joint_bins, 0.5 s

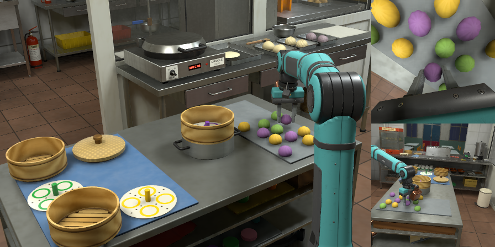R joints 37 7 96 0 77 2, 589 -402 44, 0 0 -100, 63 78 0, 41. Base. Camera -434 774 736, 75 -52 -42, -59 -81 -4

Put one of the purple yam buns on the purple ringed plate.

104 121 112 128 151 169 94 128 128 128
